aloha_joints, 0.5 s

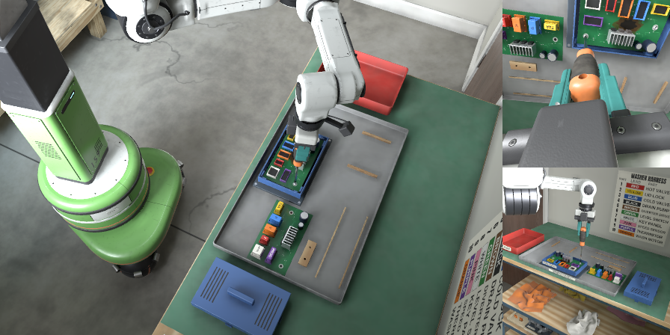R joints -39 87 93 106 -88 -89 107, 737 -112 207, -3 -1 -100, -9 100 0, 31. Torso joints 514. Base. Camera 770 -750 1187, -13 49 -86, 97 24 -1
[-0.677, 1.518, 1.617, 1.851, -1.537, -1.546, 1.871, 0.33, 0.514, 0.000, 0.000, 0.000]

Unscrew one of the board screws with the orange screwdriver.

[-0.656, 1.513, 1.631, 1.841, -1.520, -1.550, 2.425, 0.00, 0.520, 0.000, 0.000, 0.000]
